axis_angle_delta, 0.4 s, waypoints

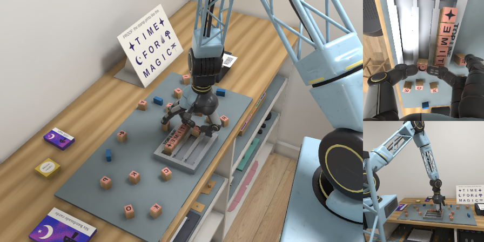R 498 -352 57, 7 -6 -100, 99 -15 8, 18, tips 0 -25 159, 30 105 171, 0 17 160, -30 114 166. Base. Camera 199 599 996, 26 -69 -67, -94 -35 0

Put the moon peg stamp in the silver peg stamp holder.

position: 0.2 -0.3 -0.5; rotation: 0.22 0.97 0.02 3.7; gripper: 0.3; thumb: 0.0 0.3 -0.1; index: 0.0 0.0 0.0; middle: 0.0 -0.4 -0.2; ring: 0.0 0.0 0.0
